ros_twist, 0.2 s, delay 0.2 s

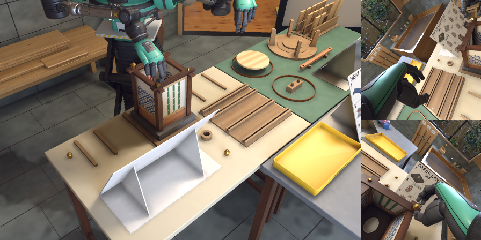R 457 253 305, -2 1 -100, 62 78 0, 23, tips 15 28 124, 24 66 125, 6 66 125, -10 40 66, -21 39 60. L 173 517 382, 0 0 -100, -96 -29 0, 36, tips 15 -21 124, 24 -72 125, 6 -72 126, -10 -40 66, -21 -39 60. Base. Camera 1399 505 980, -73 -13 -67, -18 98 1

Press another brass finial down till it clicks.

right_twist: {linear: {x: 0.000, y: 0.000, z: 0.000}, angular: {x: 0.00, y: 0.00, z: 0.00}}
right_gripper: {position: 0.012}
right_thumb: {thumb_x: 0.000, thumb_y: 0.006, thumb_z: 0.000}
right_index: {index_x: 0.000, index_y: -0.019, index_z: 0.000}
right_middle: {middle_x: 0.000, middle_y: -0.011, middle_z: 0.000}
right_ring: {ring_x: 0.000, ring_y: 0.000, ring_z: 0.000}
right_little: {little_x: 0.000, little_y: 0.000, little_z: 0.000}
left_twist: {linear: {x: 0.000, y: 0.000, z: 0.000}, angular: {x: 0.00, y: 0.00, z: 0.00}}
left_gripper: {position: 0.036}
left_thumb: {thumb_x: 0.000, thumb_y: 0.000, thumb_z: 0.000}
left_index: {index_x: 0.000, index_y: 0.000, index_z: 0.000}
left_middle: {middle_x: 0.000, middle_y: 0.000, middle_z: 0.000}
left_ring: {ring_x: 0.000, ring_y: 0.000, ring_z: 0.000}
left_little: {little_x: 0.000, little_y: 0.000, little_z: 0.000}
cmd_vel: {linear: {x: 0.000, y: 0.000}, angular: {z: 0.00}}
